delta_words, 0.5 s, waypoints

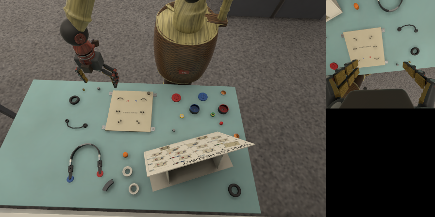R -276 650 475, 1 100 1, -99 1 11, 131. Base. Camera 887, 2 88 47, 100 -2 0

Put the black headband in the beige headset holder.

R left 30 down 47 near 66 tipnear 1 cw 20 tipleft 1 close 61 B500500500
